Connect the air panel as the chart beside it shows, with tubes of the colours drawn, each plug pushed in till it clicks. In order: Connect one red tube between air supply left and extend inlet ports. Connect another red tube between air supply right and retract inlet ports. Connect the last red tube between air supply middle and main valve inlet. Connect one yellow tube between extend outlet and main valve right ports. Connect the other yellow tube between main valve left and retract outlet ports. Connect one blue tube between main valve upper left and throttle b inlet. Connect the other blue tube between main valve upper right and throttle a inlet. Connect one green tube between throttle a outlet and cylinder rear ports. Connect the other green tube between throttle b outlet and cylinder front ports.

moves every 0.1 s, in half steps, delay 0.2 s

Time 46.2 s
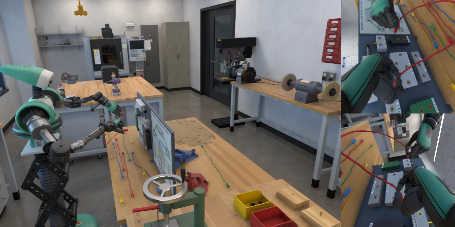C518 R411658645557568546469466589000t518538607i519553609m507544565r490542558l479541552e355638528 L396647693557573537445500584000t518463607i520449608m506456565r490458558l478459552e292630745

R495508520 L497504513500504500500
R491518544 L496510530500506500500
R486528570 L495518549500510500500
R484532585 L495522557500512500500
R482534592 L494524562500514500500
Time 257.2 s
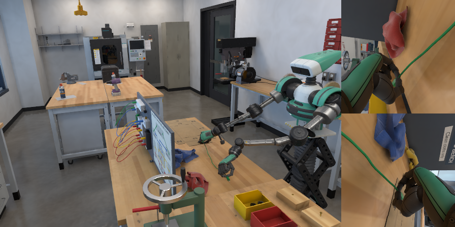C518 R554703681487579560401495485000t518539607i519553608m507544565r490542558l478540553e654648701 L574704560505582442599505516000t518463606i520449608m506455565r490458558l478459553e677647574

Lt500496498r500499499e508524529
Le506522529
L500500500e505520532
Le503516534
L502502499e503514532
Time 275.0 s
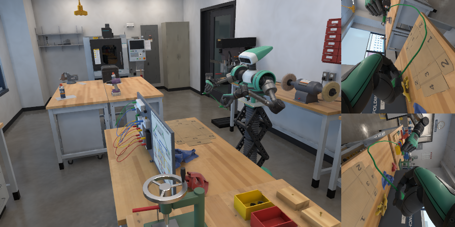C518 R573634796446574460542483411000t517539606i520552608m507544565r490543558l478541553e607635908 L595643715442580488542517411000t517462606i519449608m506455565r490458558l479459552e703644715

B500493501
B500493501
B500494501
B500495500
B500496500
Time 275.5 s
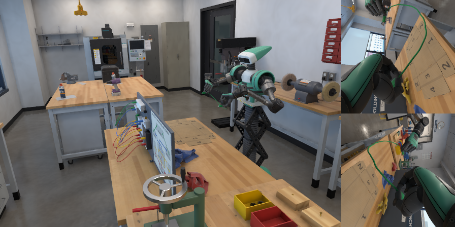C518 R572634799446574460542483411000t517539606i520552608m507544565r490543558l478541553e605635912 L595643718442580488542517411000t517462606i519449608m506455565r490458558l479459552e702644719

B500496500
B500496500
B500497500
B500498500
B500498500
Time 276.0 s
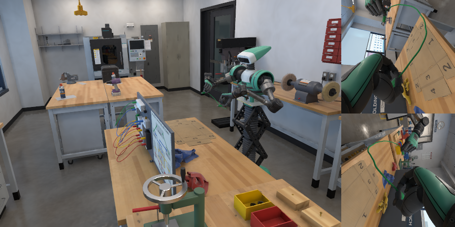C518 R572634801446574460542483411000t517539606i520552608m507544565r490543558l478541553e605635914 L594643720442580488542517411000t517462606i519449608m506455565r490458558l479459552e701644721

hold
B500497501
B500490501
B499478502
B499467503
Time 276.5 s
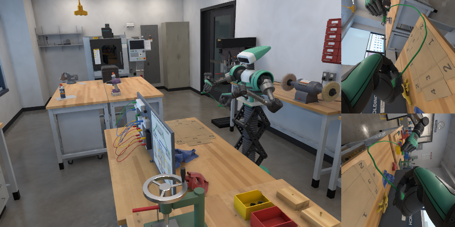C518 R571634802446574460543483411000t517539606i520552608m507544565r490543558l478541553e604635915 L594644721442580488543517411000t517462606i519449608m506455565r490458558l479459552e701644722

B500457504
B500449504
B500443504
B499441505
B500439505
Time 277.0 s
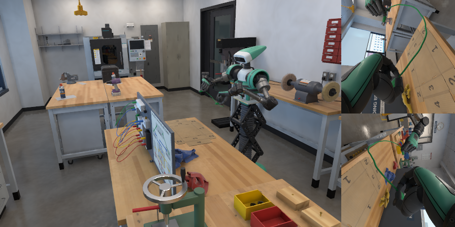C518 R566634822447574459544483412000t517539606i520552608m507544565r490543558l478541553e598635935 L590643742442580487544517412000t517462606i519449608m506455565r490458558l479459552e697644744

B499440505
B500443504
B500449504
B500456504
B499465503
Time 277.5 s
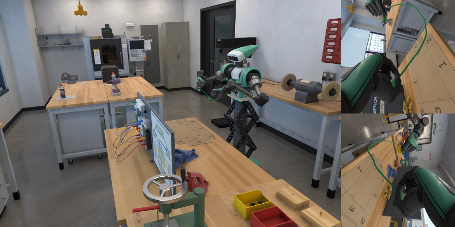C518 R558634849447574458545483412000t517539606i520552608m507544565r490543558l478541553e588635962 L583643769442580486545517412000t517462606i519449608m506455565r490458558l479459552e690644772

B499476502
B500487501
B500495502
B500495506
B500491512
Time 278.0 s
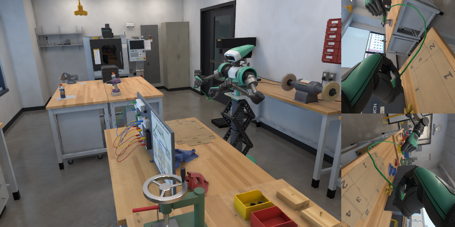C518 R555634859448574458546483413000t517539606i520552608m507544565r490543558l478541553e584635972 L581643779442580485546517413000t517462606i519449608m506455565r490458558l479459552e688644783

B501484519
B501479525
B501473531
B501469537
B501464543
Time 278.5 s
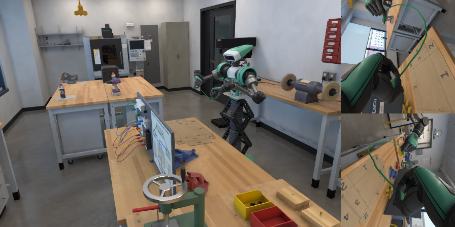C518 R556634857451574455552483416000t517539606i520552608m507544565r490543558l478541553e577635973 L587643780443580481552517416000t517462606i519449608m506455565r490458558l479459552e693644792

B501461549
B502456554
B503452558
B503448563
B503445567
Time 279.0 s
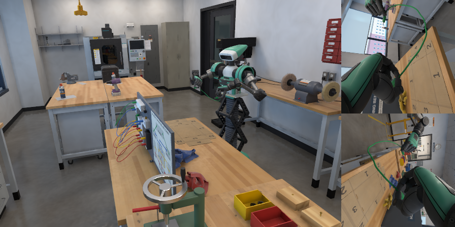C518 R557634857459574447565483426000t517539606i520552608m507544565r490543558l478541553e557635975 L601643786447580472565517426000t517462606i519449608m506455565r490458558l479459552e703644816

B504441571
B504438575
B505436578
B505435580
B505433582
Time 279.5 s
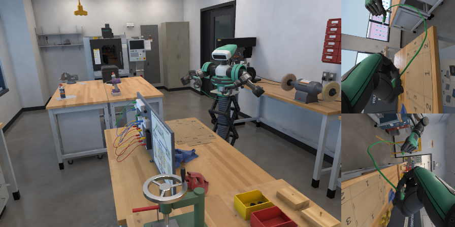C518 R558634857474574438582483445000t517539606i520552608m507544565r490543558l478541553e529635971 L619643799456580460582517445000t517462606i519449608m506455565r490458558l479459552e711644854

B505432584
B505430585
B506430585
B505430585
B506431584
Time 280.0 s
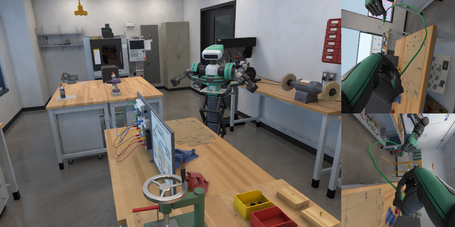C518 R560634858493574433594483471000t517539606i520552608m507544565r490543558l478541553e499635958 L634643820470580449594517471000t517462606i519449608m506455565r490458558l479459552e706644899

B505431583
B505433582
B505434580
B505436578
B504438575
